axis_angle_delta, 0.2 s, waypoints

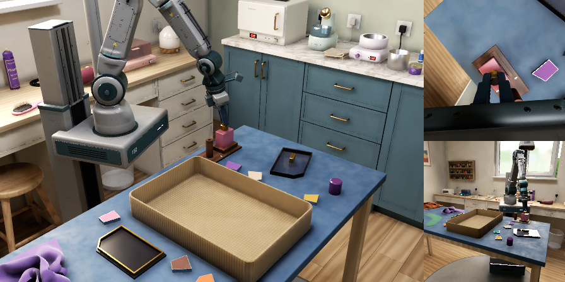R 428 118 120, 19 14 -97, 60 -80 0, 13. Base. Camera 884 -1238 783, -31 83 -46, 94 35 -1

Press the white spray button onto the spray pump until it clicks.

position: -0.1 0.0 0.5; gripper: 0.0
base: 0.0 0.0 0.0
